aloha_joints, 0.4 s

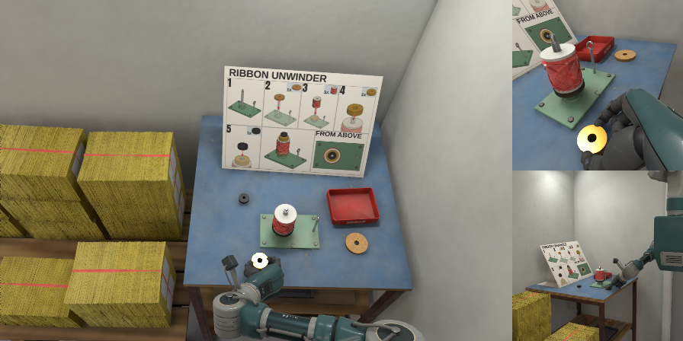R joints 56 61 -99 128 1 -94 172, 470 -236 834, 66 16 -73, 25 -97 1, 20, tips 16 23 124, 16 71 125, 6 45 63, -10 42 56, -22 41 51. Torso joints 681. Base. Camera 87 -192 1821, 56 -2 -83, 1 -100 4
[0.984, 1.062, -1.729, 2.235, 0.016, -1.641, 3.003, 0.21, 0.016, 0.023, 0.124, 0.016, 0.071, 0.125, 0.006, 0.045, 0.063, -0.010, 0.042, 0.056, -0.022, 0.041, 0.051, 0.681, 0.000, 0.000, 0.000]

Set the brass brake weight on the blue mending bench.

[0.954, 1.064, -1.694, 2.232, 0.012, -1.637, 2.985, 0.20, 0.016, 0.022, 0.124, 0.016, 0.071, 0.126, 0.006, 0.045, 0.063, -0.011, 0.042, 0.056, -0.021, 0.040, 0.052, 0.681, 0.000, 0.000, 0.000]
